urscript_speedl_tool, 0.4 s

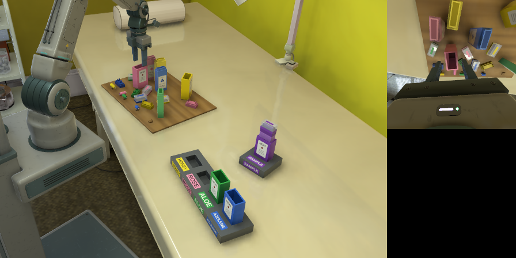R -194 751 1507, 1 100 0, 68 0 -73, 51. Base. Camera 886, 3 59 81, 100 -4 0

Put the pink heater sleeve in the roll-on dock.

speedl(in_tool([-0.002, 0.002, 0.071, 0.00, 0.00, 0.00]), a=5)
rq_move(138)
set_base([0.000, 0.000, 0.000])
